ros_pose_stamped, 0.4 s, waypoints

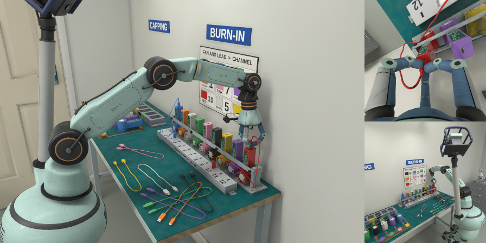R 606 -159 170, -2 -17 -98, 85 52 -11, 6, tips 0 -14 132, 5 3 126, -12 7 133. Base. Camera -131 -939 683, 45 82 -37, 87 -48 -1
pose: {position: {x: 0.6055, y: -0.1589, z: 0.1695}, orientation: {x: 0.484, y: 0.871, z: -0.080, w: 0.035}}
gripper: {position: 0.0065}
thumb: {thumb_x: 0.0000, thumb_y: -0.0139, thumb_z: 0.1324}
index: {index_x: 0.0051, index_y: 0.0032, index_z: 0.1255}
middle: {middle_x: -0.0120, middle_y: 0.0068, middle_z: 0.1328}
base: {forward: 0.0000, left: 0.0000, turn_left: 0.000}

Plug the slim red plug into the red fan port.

pose: {position: {x: 0.6054, y: -0.1562, z: 0.1615}, orientation: {x: 0.499, y: 0.862, z: -0.082, w: 0.031}}
gripper: {position: 0.0002}
thumb: {thumb_x: 0.0000, thumb_y: 0.0002, thumb_z: 0.1226}
index: {index_x: -0.0002, index_y: 0.0000, index_z: 0.1219}
middle: {middle_x: 0.0066, middle_y: -0.0077, middle_z: 0.1147}
